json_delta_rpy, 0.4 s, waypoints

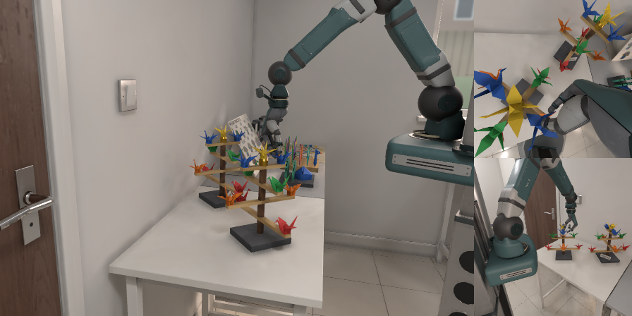R 435 272 269, -53 27 -80, 72 -36 -60, 7, tips 15 31 125, 16 62 126, 7 44 72. Base. Camera -158 1197 506, 61 -76 -23, -77 -64 3

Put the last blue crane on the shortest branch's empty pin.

{"arm": {"position": {"x": 4.0, "y": -2.8, "z": 5.9}, "rotation": {"roll": 0.1, "pitch": 0.1, "yaw": 0.0}, "grip": 0.06, "thumb": {"thumb_x": 0.1, "thumb_y": 0.9, "thumb_z": 0.0}, "index": {"index_x": 0.3, "index_y": -0.1, "index_z": 0.2}, "middle": {"middle_x": 0.0, "middle_y": 0.0, "middle_z": 2.1}}}
